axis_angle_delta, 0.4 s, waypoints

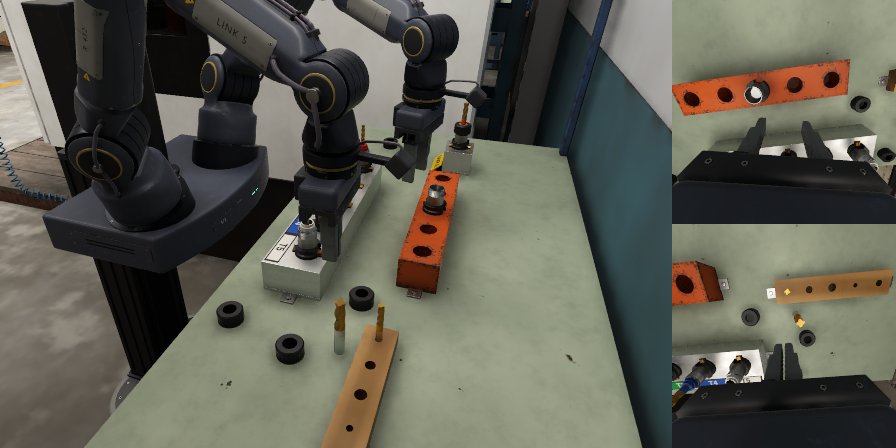R 483 -286 1008, 0 0 -100, 1 -100 0, 3. L 547 -5 1014, -1 0 -100, -21 -98 0, 51. Base. Camera 648 -771 1369, -26 81 -53, 95 32 1

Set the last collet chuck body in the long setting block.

right position: 2.4 -3.1 -3.5; rotation: -0.33 -0.93 -0.12 0.2; gripper: 3.7
left position: 3.9 4.5 -2.6; rotation: 0.00 -0.01 -1.00 3.3
base: 0.0 0.0 0.0
